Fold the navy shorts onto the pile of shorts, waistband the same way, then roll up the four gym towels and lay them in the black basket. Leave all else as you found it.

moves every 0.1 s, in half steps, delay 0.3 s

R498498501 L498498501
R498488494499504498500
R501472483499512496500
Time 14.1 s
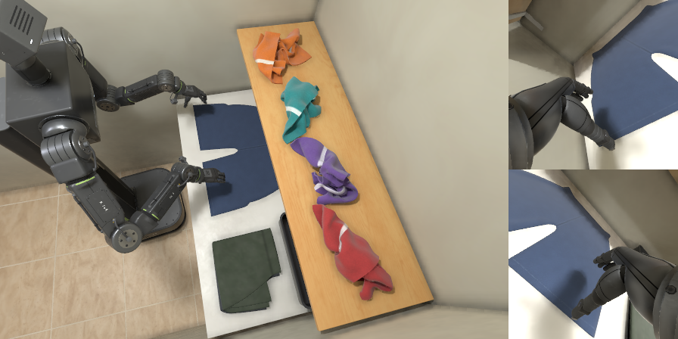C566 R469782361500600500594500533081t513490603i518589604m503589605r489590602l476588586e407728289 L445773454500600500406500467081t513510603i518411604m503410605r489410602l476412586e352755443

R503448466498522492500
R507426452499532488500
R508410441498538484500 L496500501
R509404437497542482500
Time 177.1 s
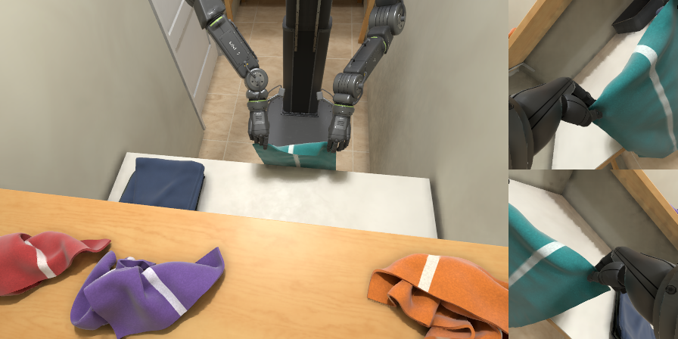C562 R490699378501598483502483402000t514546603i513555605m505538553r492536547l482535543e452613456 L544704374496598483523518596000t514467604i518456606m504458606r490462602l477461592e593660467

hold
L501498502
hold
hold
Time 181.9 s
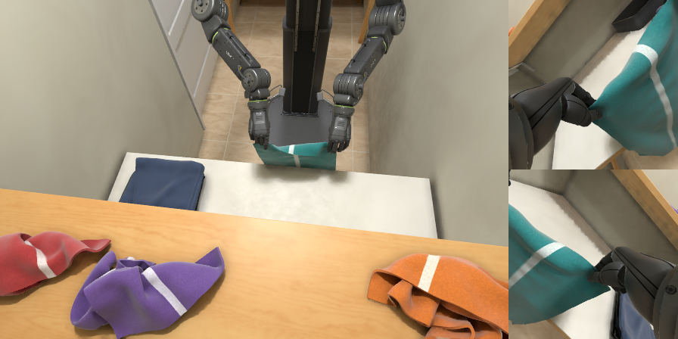C562 R491699378501599483503483401000t514546603i513555605m505538553r492536547l482535543e451642472 L544704374496599483523517596000t514467604i518456606m504458606r490462602l477461592e593660466

R497500502e559540525
hold
L500498503
hold
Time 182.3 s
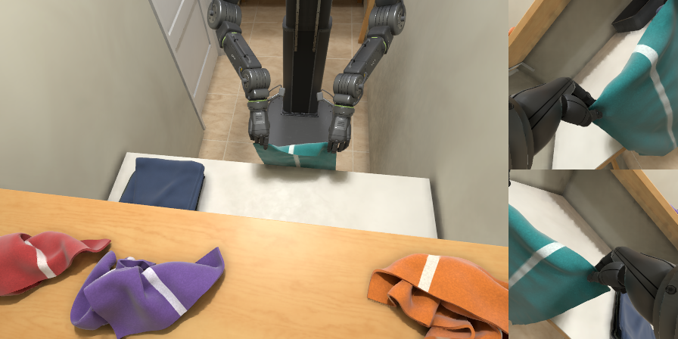C562 R490699378501599483503483402000t514546603i513555605m505538553r492536547l482535543e460653479 L544704374496599483523517596000t514467604i518456606m504458606r490462602l477461592e593660466

hold
hold
hold
hold
R501504504e502504496 L501504504e502504496
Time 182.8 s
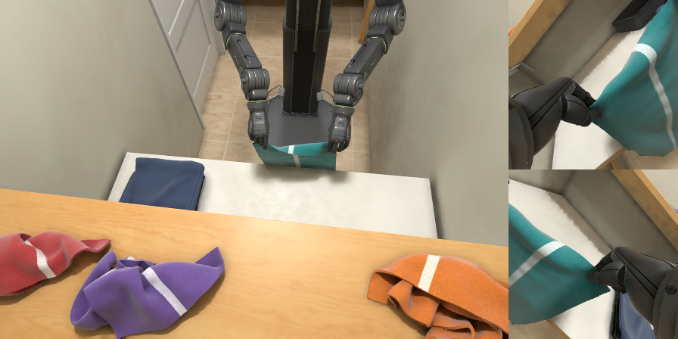C562 R490699378500598482502482402000t514546603i513555605m505538553r492536547l482535543e465656480 L544704374496599483523517596000t514467604i518456606m504458606r490462602l477461592e593660466

R500516503e502518496 L500516503e502516496
R500534503e503536498 L500534503e502534496
R500552503e505548496 L501552502e498548497
R501564502e505554496 L501564502e496554498
R501566502e505554496 L501564502e496556498
R501562502e505554496 L500560503e496556498
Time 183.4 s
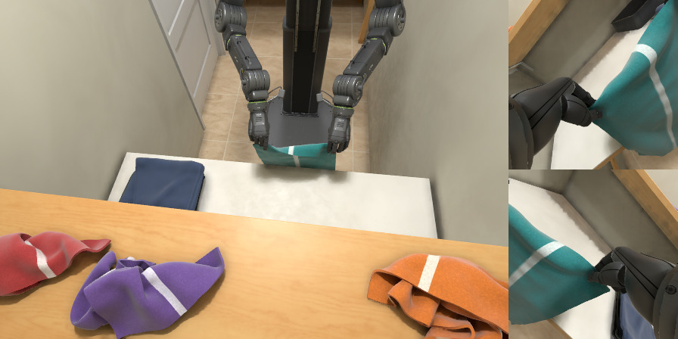C562 R490702378500598482502482402000t514546603i513555605m505538553r492536547l482535543e465658481 L544707374496598483523517596000t514467604i518456606m504458606r490462602l477461592e594662466

R500554503e502554496 L500556503e498554497
R500552503e502554496 L500552503e498554497
R500550503e500554497 L501552502e498554497
R500544503e499554496 L501544502e500554497
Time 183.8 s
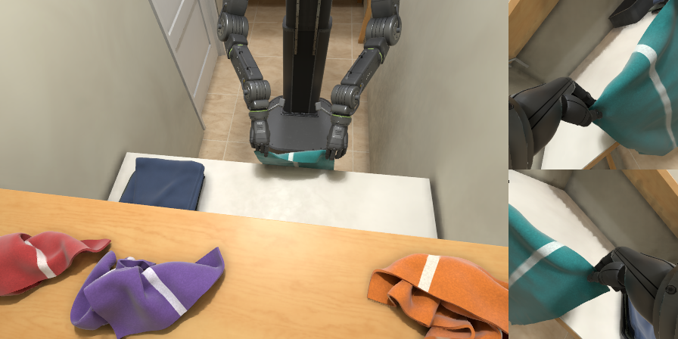C562 R490712378500598482502482402000t514546603i513555605m505538553r492536547l482535543e465667480 L544717374496599483523517596000t514467604i518456606m504458606r490462602l477461592e593671466

R500528503e499542496 L501530502e502542496
hold
L500502503
hold
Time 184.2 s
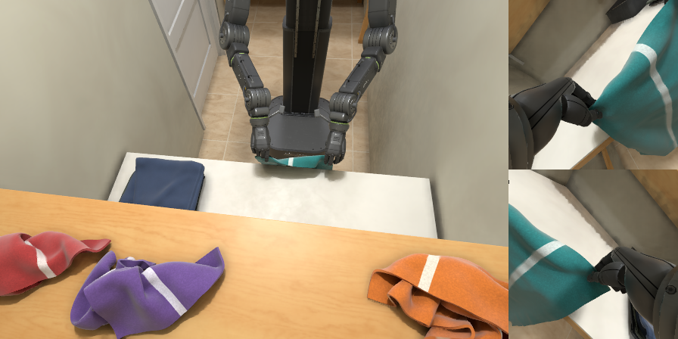C562 R490721378500598482502482402000t514546603i513555605m505538553r492536547l482535543e465676481 L544726374496599483523517596000t514467604i518456606m504458606r490462602l477461592e593680466

hold
R501500502
R501500502
hold
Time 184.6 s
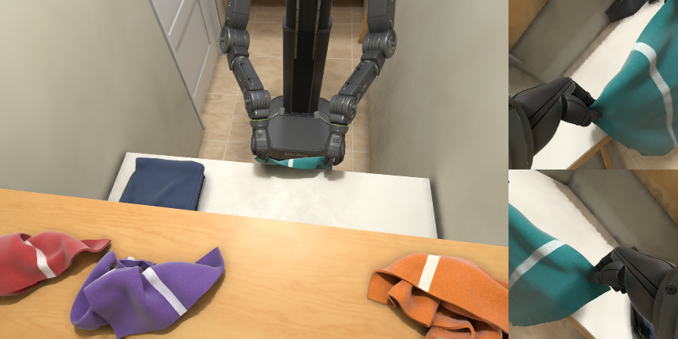C562 R490722378500598482502482402000t514546603i513555605m505538553r492536547l482535543e465680481 L544728374496598483523517596000t514467604i518456606m504458606r490462602l477461592e594683466

B501500500
B505500500
B511500500
B519500500
B525500500
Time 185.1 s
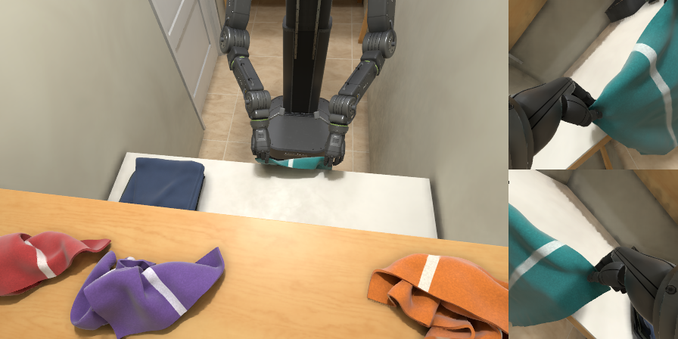C562 R490723378500598482502482402000t514546603i513555605m505538553r492536547l482535543e465680480 L544728374496599483523517596000t514466604i518456606m504458606r490462602l477461592e594683466

B531500500
B537500500
B542500500
B546500500
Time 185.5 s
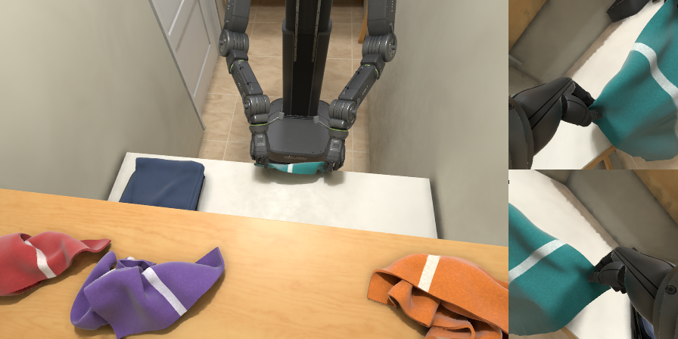C562 R489722372500598482502482402000t514546603i513555605m505538553r492536547l482535543e464679473 L543728367496598483523517596000t514466604i518456606m504458606r490462602l477461592e592683459

B550501500
B554501500
B557500500
B559500500
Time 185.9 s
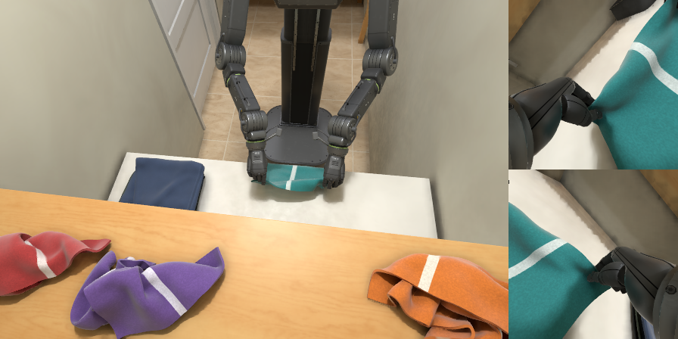C562 R486723355500598482502482402000t514546603i513555605m505538553r492536547l482535543e461679457 L540728351496599483523517596000t514466604i518456606m504458606r490462602l477461592e590683442

B560500500
B560500500
B559500501
B558501501
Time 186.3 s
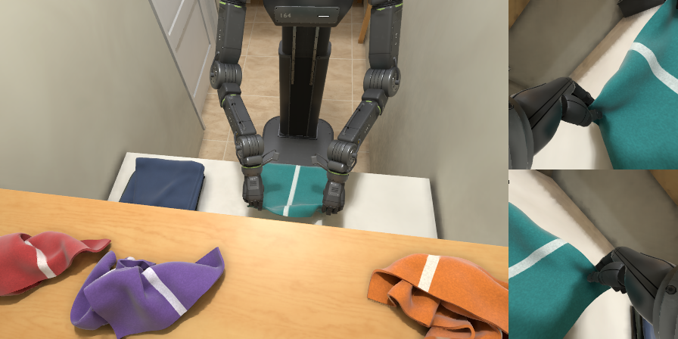C562 R483723332500598482502482402000t514546603i513555605m505538553r492536547l482535543e458679434 L537728327496599483523517596000t514466604i518456606m504458606r490462602l477461592e587683419

B556500500
B554500500
B550500500
B546500500
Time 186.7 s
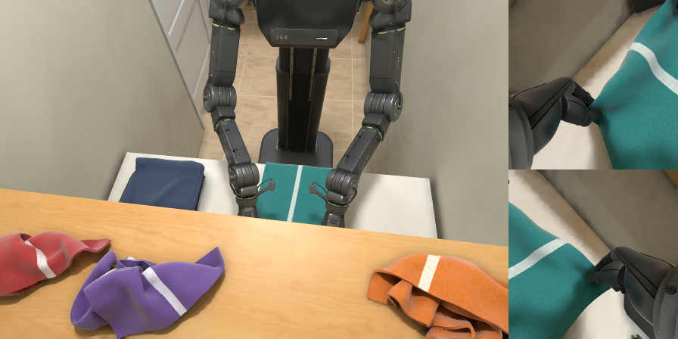C562 R480723308501598482502482402000t514546603i513555605m505538553r492536547l482535543e454680410 L533728303496599483523517596000t514466604i518456606m504458606r490462602l477461592e583683395

B542500500
B537500500
B531500500
B524500500
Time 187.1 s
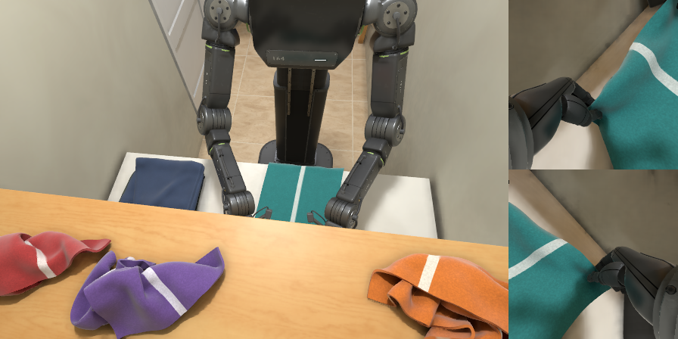C562 R476723286501598483502483402000t514546603i513555605m505538553r492536547l482535543e451680389 L530728282496599483523517596000t514466604i518456606m504458606r490462602l477461592e580683374

B518501500
B511500500
hold
hold
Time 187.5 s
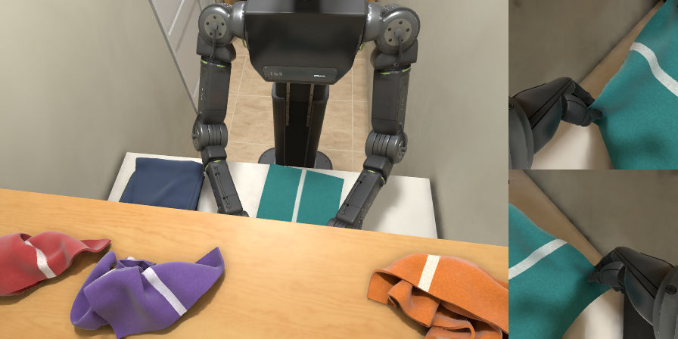C562 R474723273501598483502483402000t514546603i513555605m505538553r492536547l482535543e449680376 L528728269496599483523517596000t514466604i518456606m504458606r490462602l477461592e578683361

hold
hold
hold
R503496508497502500500 L501498502497500500500
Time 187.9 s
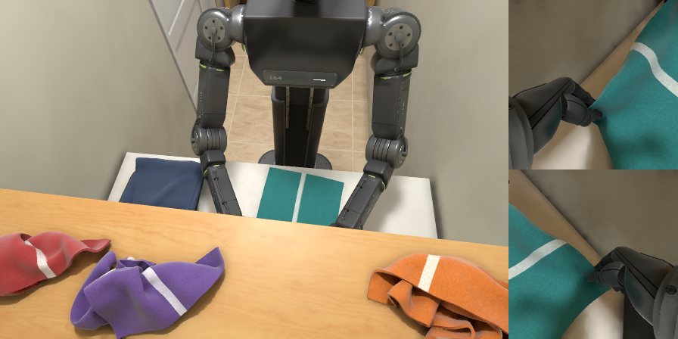C562 R474723271500598482502482402000t514546603i513555605m505538553r492536547l482535543e448680373 L528728266496599483523517596000t514466604i518456606m504458606r490462602l477461592e578683359

R505492519493506500500 L500496507494500502500
R508490534487508500500 L502494513487502502500
R509488546483512500500 L505496516484502505500
R513490550481512502500 L505496516481502505500
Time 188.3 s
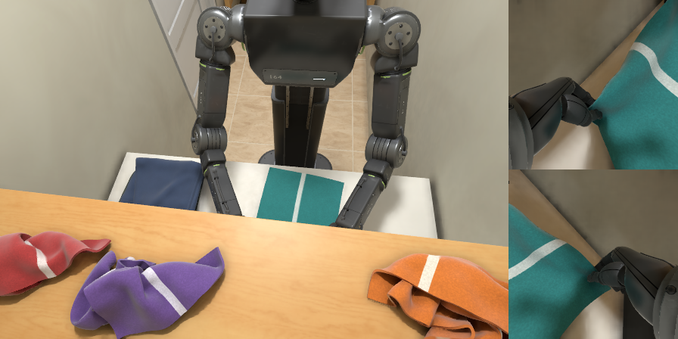C562 R474723271501598482502482402000t514546603i513555605m505538553r492536547l482535543e449680373 L528728266496598483523517596000t514466604i518456606m504458606r490462602l477461592e577683359

R513494553478514501500 L506498518479502506500
R514496552478514501500e506530561 L503498518479502506500
R513500553478514501500e501526557 L503500518479502506500
R513502553478514501500e502522556 L503502518479500506500
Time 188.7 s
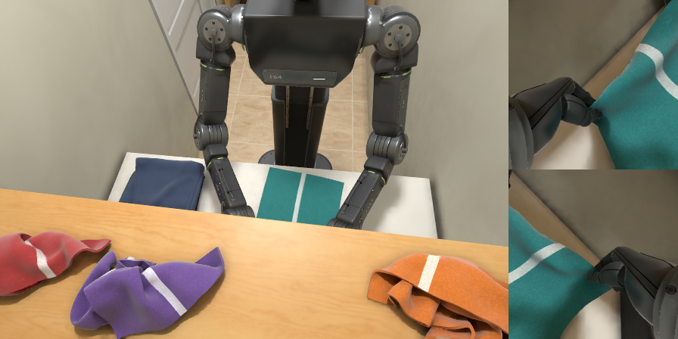C562 R475721277499597475497475403000t514546603i513555605m505538553r492536547l482535543e449685381 L528727268494597476524525594000t514466604i518456606m504458606r490462602l477461592e580685362

R514510552478512501500 L503504518479500506500
R515518549480510503500 L503504518479500506500
R512526546482508503500e517518552 L505508516481500505500
R511532542482506503500e508514544 L505512516482500503500
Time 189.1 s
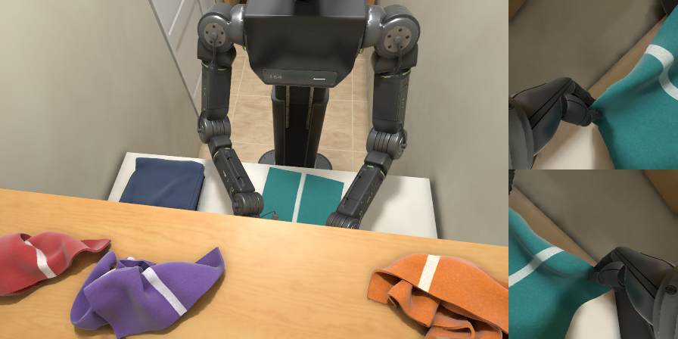C562 R477721284496593464490463408000t514546603i513555605m505538553r492536547l482535543e450689391 L529727270491593465523536590000t514466604i518455606m504458606r490462602l477461592e581688368

R510536540484506502500e506510538 L504512515482500503500
R509538536484506502500e507508532 L502514513485500504500
R509540536486506501500e504506525 L502514513485500504500
R507538530487504502500e502504519 L501512512487500502500
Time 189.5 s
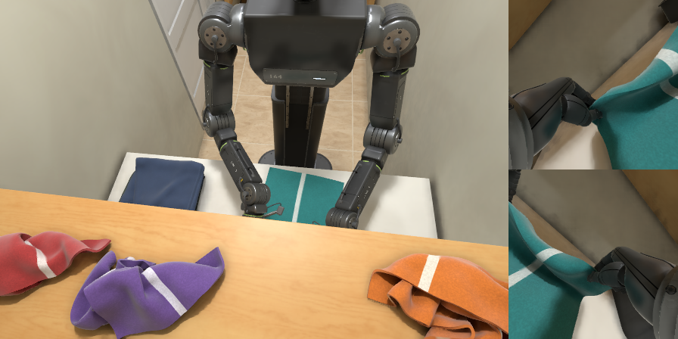C562 R479724291492589454486454412000t514546603i513555605m505538553r492536547l482535543e452693400 L529728272488589455522546586000t514466604i518455606m504458606r490462602l477461592e580691375

R506534528488504501500e500502513 L501512512488500501500
R506526521491504502500e499500506 L502508509491500502500
R505520516493502500500e497500502 L502508506
Re496500498 L501504504496500501500
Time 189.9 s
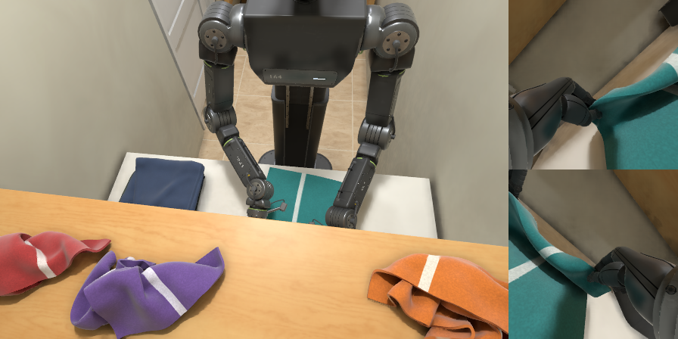C562 R481730297490585448484447417000t514546603i513555605m505538553r492536547l482535543e453694405 L530730274486584448521554582000t514466604i518455606m504458606r490462602l477461592e577693380

hold
R500502503
L500498503
hold
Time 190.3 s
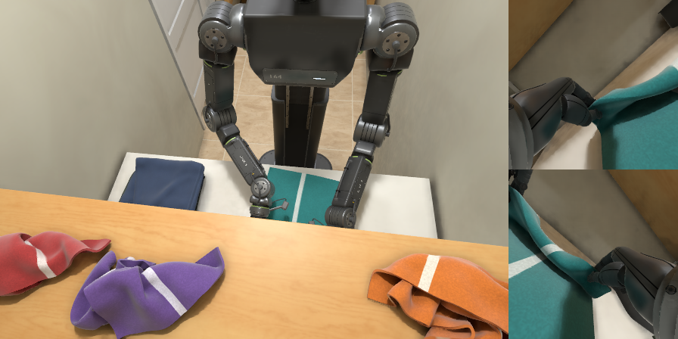C562 R482734299489582444483443420000t514546603i513555605m505538553r492536547l482535543e452694406 L530732274486582445521557579000t514466604i518455606m504458606r490462602l477461592e574694383

hold
hold
hold
R497498500 L500498500
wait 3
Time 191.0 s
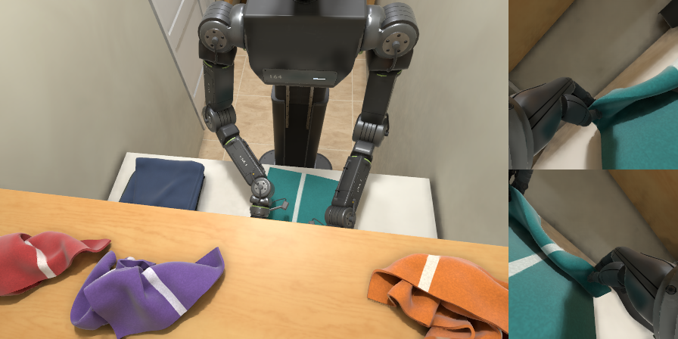C562 R482734299489582444483443420000t514546603i513555605m505538553r492536547l482535543e452694406 L530732275486582444521557579000t514466604i518455606m504458606r490462602l477461592e574694383

hold
L501494504t504465478i497524488m500510493r499497501l499497501
L500490507t501486493i499505497m499495498r499490502l497487502
L500490507t499514500i499483500m498479499r498472502l499473501
Lt498525501i499478500m499474500r500472500l501473499
Lt499530501i499479498m499477500r501482499
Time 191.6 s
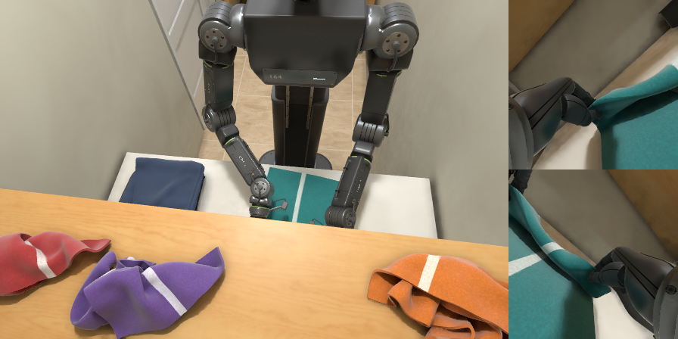C562 R481734299489582444483443420000t514546603i513555605m505538553r492536547l482535543e452694405 L530732274486582444521557579000t514466604i518455606m505457606r489462602l476460592e574694383

Lt500518500m500489499r502491498l502492498
L502498509503500500500t500506500i500495499m500497500l501496499
L502498519507500500500i500499500
L503498530510500497500t500499500m500501500
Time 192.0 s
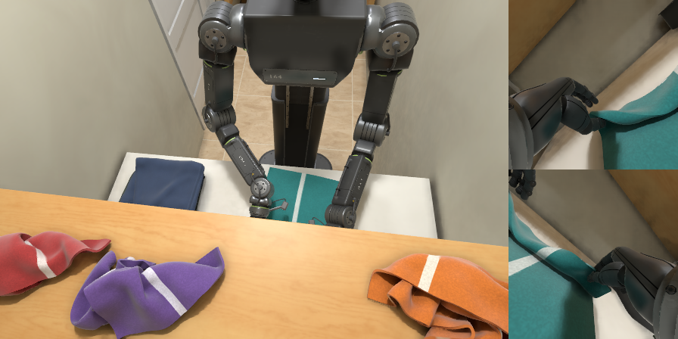C562 R481734299489582444483443420000t514546603i513555605m505538553r492536547l482535543e452694405 L530731275486582444521557579040t513486605i518435606m504433606r488434603l476432593e574694383

R501498502 L505500539513500498500t500499500
L505500546515500496500
L505500549518500497500
L506498551519500495500
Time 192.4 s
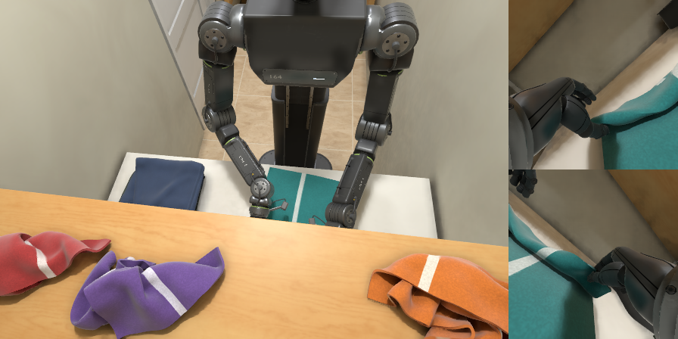C562 R481734299489582444483443420000t514546603i513555605m505538553r492536547l482535543e452694405 L530731277486584447521555581050t513492605i517430605m504430606r490430602l477428592e577694384

L505498549519500495500
L507498550521500494500e538494507
L506496548521500494500
L509490546521500494500
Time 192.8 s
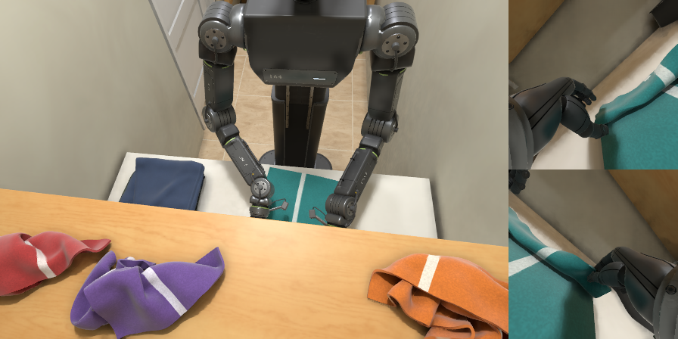C562 R481734299489582444483443420000t514546603i513555605m505538553r492536547l482535543e452694405 L531731285488588454522547585049t513491605i517430605m504430605r490430602l477428592e582694387

L510482543519500495500
L508476537518500497500
L507472530515500496500
L504476522510500497500
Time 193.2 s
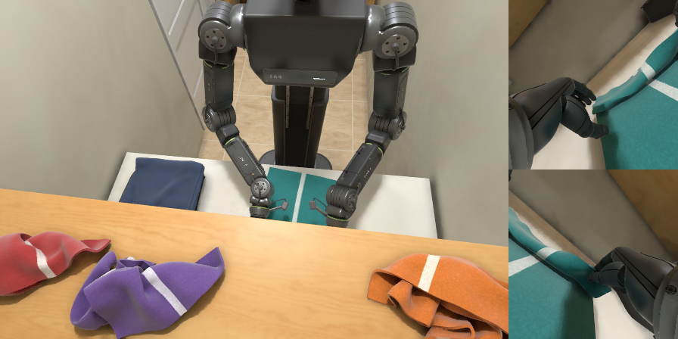C562 R481734299489582444483443420000t514546603i513555605m505538553r492536547l482535543e452694405 L532730293491593465523537590049t513491605i517430605m504430605r490430602l477428592e588693389

L505480516508500497500
L501488512
hold
hold
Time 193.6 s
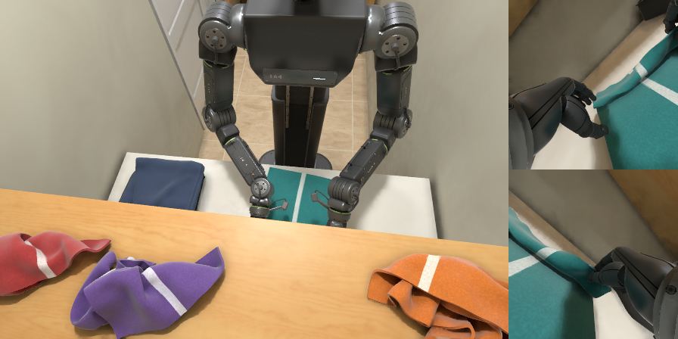C562 R481734299489582444483443420000t514546603i513555605m505538553r492536547l482535543e452694405 L534727298493596473524528593049t513491605i517430605m504430605r490430602l477428592e592692389

hold
hold
L487494492507500500500t500506500i500494500m500494500r500494500l501497500
L471490479516500498500t500511500i500489500m500488500r500488500l500492498
L454486459528500494500t500516499i500486500m500484500r500484500l500489496
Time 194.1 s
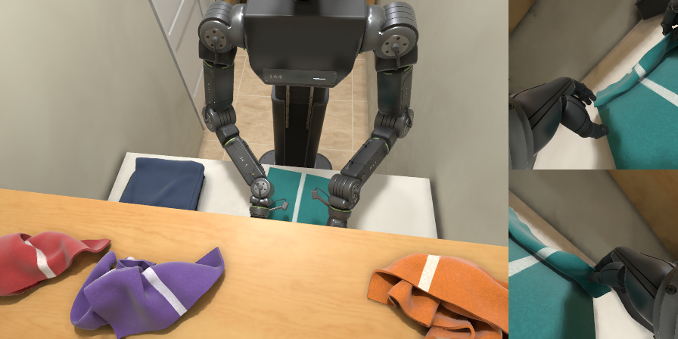C562 R481734299489582444483443420000t514546603i513555605m505538553r492536547l482535543e452694405 L534726299494597475524526593049t513491605i517430605m504430605r490430602l477428592e592692389

L442486444537500489500t500514499i500487499m500486500r500486500l499488494
L440486430543502490500i500492499e425466368
L444490422544502489500t500504499i500496499l500496498e433446355
L454500417543502490500l500498499e444428354
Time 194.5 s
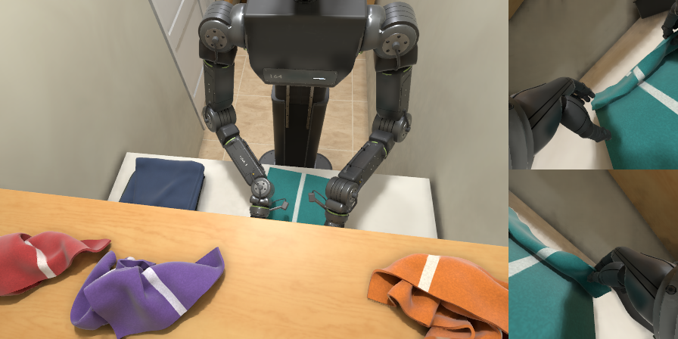C562 R481734299489582444483443420000t514546603i513555605m505538553r492536547l482535543e452694405 L531725297495598481524519595070t512502605i518419605m503419605r490419602l477421590e589692383

L467512417537500489500e448418366
L480528435530500493500e457428397
L492540456519498495500e463448435
L499544478510498497500
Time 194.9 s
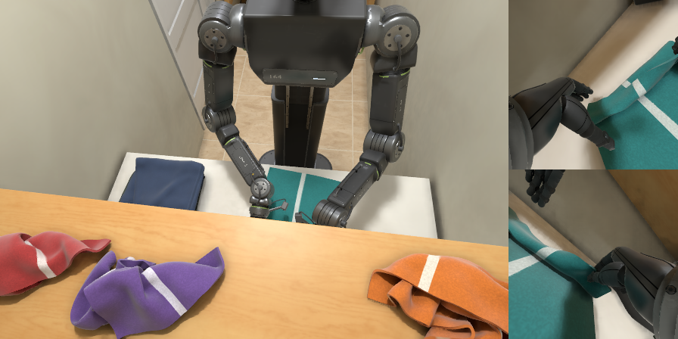C562 R481734299489582444483443420000t514546603i513555605m505538553r492536547l482535543e452694405 L521724285501600505526494597081t513510603i518411604m503411605r490410602l476412586e577685362

L502538493
L502524499
hold
hold
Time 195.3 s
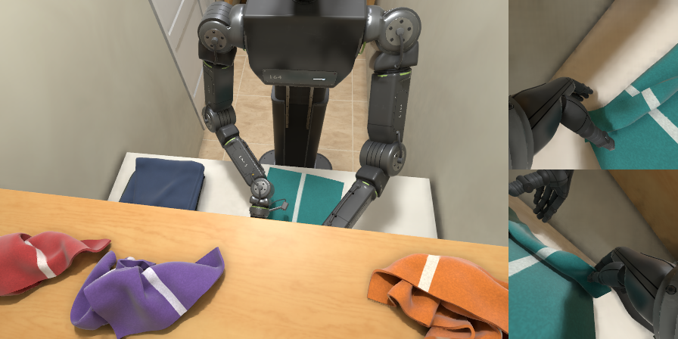C562 R481734299489582444483443420000t514546603i513555605m505538553r492536547l482535543e452694405 L519730277505598520525480595081t512510603i518411604m503411605r490410602l476412585e571676349

hold
hold
L503500510
L505498519
